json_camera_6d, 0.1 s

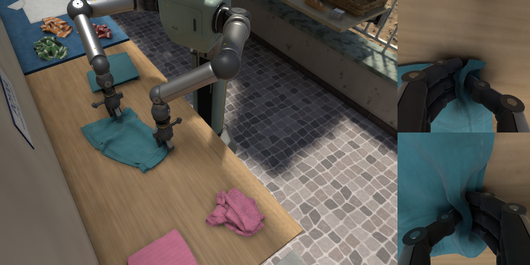R -418 -87 1421, 1 64 77, -58 -62 52, 3, tips 0 -9 143, 23 11 146, 0 12 145, -23 11 147. L -151 62 1295, 1 64 77, 58 63 -52, 5, tips 0 8 143, 23 -11 146, 0 -15 146, -23 -12 147. Base. Camera 1898, -1 -64 -77
{"right": {"position": [-0.418, -0.087, 1.421], "rotation": [-0.812, 0.455, -0.365, -0.583, -0.623, 0.522], "gripper": 0.003, "thumb": [0.000, -0.009, 0.143], "index": [0.023, 0.011, 0.146], "middle": [0.000, 0.012, 0.145], "ring": [-0.023, 0.011, 0.147]}, "left": {"position": [-0.151, 0.062, 1.295], "rotation": [0.816, -0.448, 0.366, 0.578, 0.625, -0.524], "gripper": 0.005, "thumb": [0.000, 0.008, 0.143], "index": [0.023, -0.011, 0.146], "middle": [0.000, -0.015, 0.146], "ring": [-0.023, -0.012, 0.147]}, "base": [0.000, 0.000, 0.000]}

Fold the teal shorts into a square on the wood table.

{"right": {"position": [-0.419, -0.097, 1.411], "rotation": [-0.813, 0.455, -0.364, -0.583, -0.623, 0.521], "gripper": 0.000, "thumb": [0.000, 0.004, 0.137], "index": [0.023, 0.012, 0.146], "middle": [0.000, -0.005, 0.137], "ring": [-0.023, 0.011, 0.147]}, "left": {"position": [-0.150, 0.053, 1.284], "rotation": [0.816, -0.450, 0.364, 0.578, 0.624, -0.526], "gripper": 0.000, "thumb": [0.000, -0.004, 0.137], "index": [0.023, -0.012, 0.146], "middle": [0.000, 0.003, 0.138], "ring": [-0.023, -0.011, 0.147]}, "base": [0.000, 0.000, 0.000]}
